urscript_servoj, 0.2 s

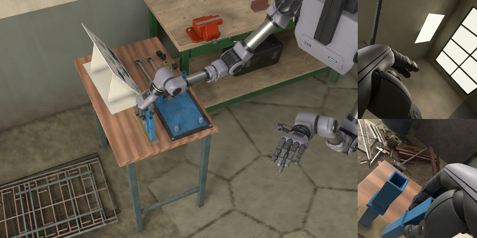R joints 34 15 61 6 -59 9, 655 -429 123, 0 0 -100, 97 -26 0, 19, tips 15 27 124, 22 60 126, 5 61 125, -11 40 66, -27 38 59. L joints 20 9 124 158 47 -167, 627 257 480, 83 35 -43, -44 -4 -90, 96, tips 15 12 123, 26 -105 124, 5 -106 125, -16 -106 122, -40 -102 103. Torso joints 547. Base. Camera 1343 612 1569, -42 -49 -76, -77 64 1
servoj([0.5923, 0.2545, 1.0640, 0.1127, -1.0280, 0.1629]) # right
rq_move(205) # right
set_thumb([0.015, 0.027, 0.124]) # right
set_index([0.022, 0.060, 0.126]) # right
set_middle([0.005, 0.061, 0.125]) # right
set_ring([-0.011, 0.040, 0.066]) # right
set_little([-0.027, 0.038, 0.059]) # right
servoj([0.3543, 0.1549, 2.1679, 2.7572, 0.8264, -2.9067]) # left
rq_move(0) # left
set_thumb([0.015, 0.012, 0.123]) # left
set_index([0.026, -0.105, 0.124]) # left
set_middle([0.005, -0.106, 0.125]) # left
set_ring([-0.016, -0.106, 0.122]) # left
set_little([-0.040, -0.102, 0.103]) # left
set_torso([0.547])
set_base([0.000, 0.000, 0.0000])

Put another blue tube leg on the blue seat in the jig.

rq_move(210) # right
set_index([0.022, 0.061, 0.125]) # right
set_middle([0.005, 0.057, 0.125]) # right
set_ring([-0.012, 0.040, 0.065]) # right
set_base([0.000, 0.000, -0.0002])
